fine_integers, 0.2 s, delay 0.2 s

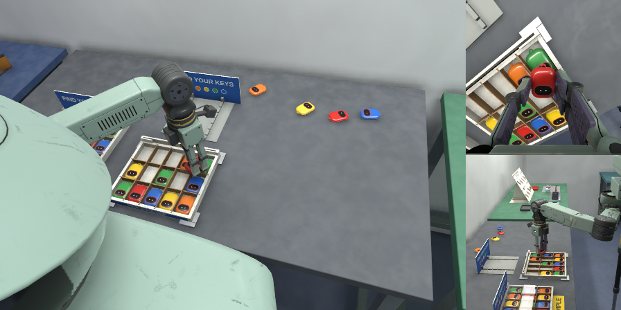R 616 124 61, 0 -1 -100, -59 -81 1, 39. Base. Camera 117 -201 736, 60 26 -75, 30 -95 -9
61632,12442,6118,29764,-9738,34,3904,0,0,0

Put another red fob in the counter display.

63154,22368,6104,31143,-4271,52,3334,-4,9,0
